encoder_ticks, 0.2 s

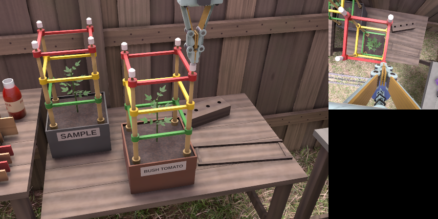R joints 56 33 85 0 61 2, 497 -686 549, 0 0 -100, -85 -53 0, 0. Torso joints 166. Base. Camera 289 210 1000, 26 -77 -58, -95 -33 1
2682,2426,3019,2048,2744,2075,0,166,0,0,2048

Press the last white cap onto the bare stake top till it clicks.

2682,2431,3025,2048,2733,2075,0,166,0,0,2048
